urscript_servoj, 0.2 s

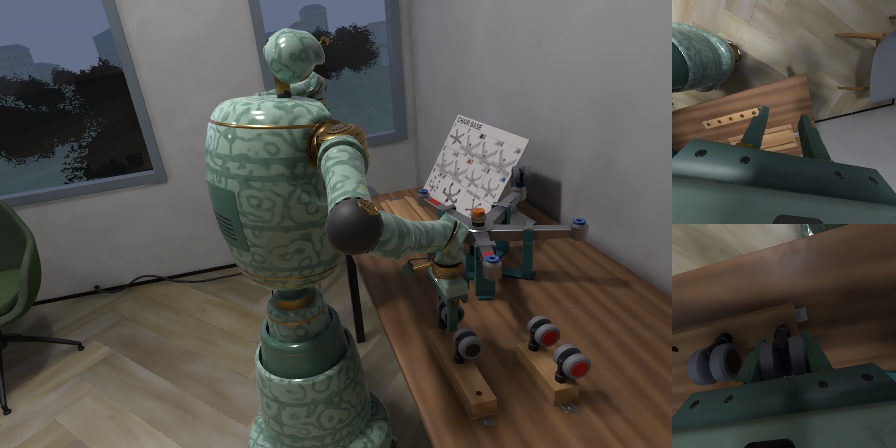R joints 106 129 -135 134 82 -80 62, 149 -459 81, -3 1 -100, 44 90 0, 47. L joints 90 76 -71 103 134 -125 16, 444 436 303, 1 0 -100, 82 57 1, 42. Torso joints 302. Base. Camera -489 -1058 737, 49 77 -41, 81 -58 -13
servoj([1.8455, 2.2512, -2.3475, 2.3330, 1.4278, -1.3988, 1.0785]) # right
rq_move(147) # right
servoj([1.5713, 1.3278, -1.2340, 1.8019, 2.3442, -2.1875, 0.2781]) # left
rq_move(158) # left
set_torso([0.302])
set_base([0.000, 0.000, 0.0000])

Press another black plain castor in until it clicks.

servoj([1.8021, 2.2698, -2.2604, 2.3737, 1.4900, -1.4406, 1.0850]) # right
rq_move(170) # right
servoj([1.5721, 1.3273, -1.2340, 1.8017, 2.3451, -2.1886, 0.2790]) # left
set_base([0.000, 0.000, 0.0001])
